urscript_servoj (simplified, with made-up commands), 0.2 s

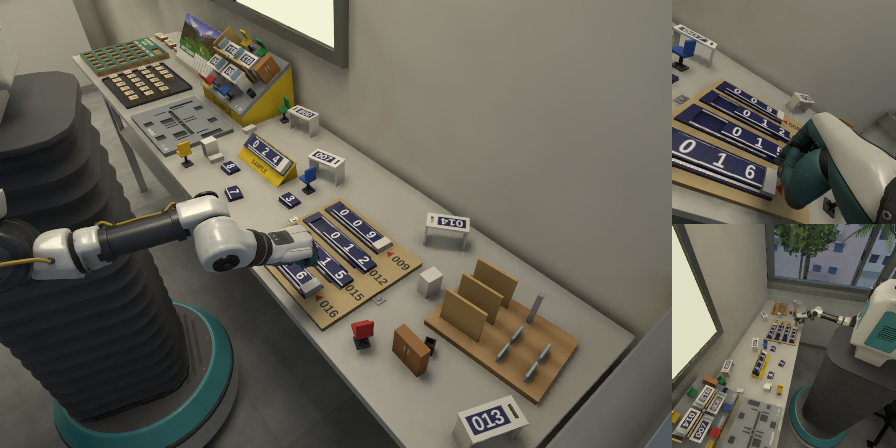R joints -3 26 94 43 -40 -15, 477 -333 92, 26 14 -96, 95 17 28, 0, tips 21 44 80, 17 48 125, 6 43 74, -10 40 66, -22 39 59. Torso joints 458. Base. Camera 327 -931 754, 26 69 -68, 93 -37 -1
servoj([-0.0470, 0.4536, 1.6392, 0.7527, -0.6912, -0.2701])
rq_move(255)
set_thumb([0.021, 0.044, 0.080])
set_index([0.017, 0.048, 0.125])
set_middle([0.006, 0.043, 0.074])
set_ring([-0.010, 0.040, 0.066])
set_little([-0.022, 0.039, 0.059])
set_torso([0.458])
set_base([0.000, 0.000, 0.0000])

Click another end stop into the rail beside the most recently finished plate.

servoj([-0.0517, 0.4077, 1.7037, 0.4917, -0.7908, -0.0035])
set_ring([-0.009, 0.040, 0.066])
set_base([0.000, 0.000, -0.0001])
